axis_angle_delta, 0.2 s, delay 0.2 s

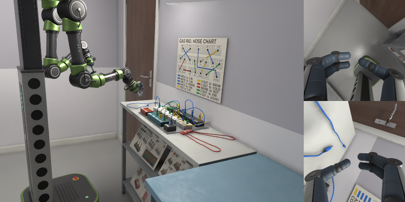R 625 -76 972, 85 35 -40, 18 52 84, 15, tips 0 -17 130, 12 15 131, -12 16 131. L 359 342 1057, 11 33 -94, 48 -84 -24, 16, tips 0 17 130, 12 -16 131, -12 -16 130. Base. Camera -299 -1572 1334, 54 80 -24, 83 -55 3

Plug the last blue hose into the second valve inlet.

right position: 2.4 -0.7 -2.6; rotation: -0.69 0.04 0.73 27.6; gripper: 1.5; thumb: 0.0 0.0 0.0; index: 0.0 0.1 0.0; middle: 0.0 0.0 0.0
left position: 0.0 0.0 0.0; gripper: 1.6; thumb: 0.0 0.0 0.0; index: 0.0 0.1 0.0; middle: 0.0 0.1 0.0
base: 0.0 0.0 0.0
